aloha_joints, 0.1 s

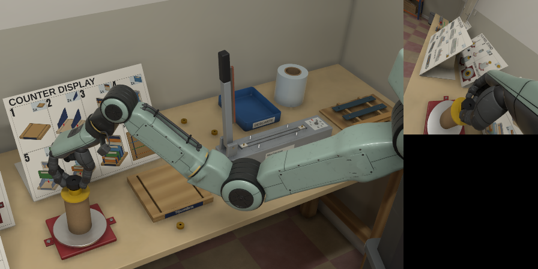R joints -71 49 76 4 -88 -5, 290 726 188, 1 0 -100, 21 98 0, 29, tips 26 32 148, 30 80 149, 7 80 149, -13 50 70. Torso joints 574. Camera -740 520 1101, 80 -8 -60, -7 -100 4
[-1.248, 0.862, 1.319, 0.061, -1.539, -0.094, 0.25, 0.026, 0.032, 0.148, 0.030, 0.080, 0.149, 0.007, 0.080, 0.149, -0.013, 0.050, 0.070, 0.574]

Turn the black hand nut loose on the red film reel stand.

[-1.216, 0.877, 1.286, 0.180, -1.536, -0.246, 0.12, 0.018, 0.060, 0.139, 0.029, 0.067, 0.146, 0.007, 0.067, 0.145, -0.013, 0.051, 0.067, 0.574]
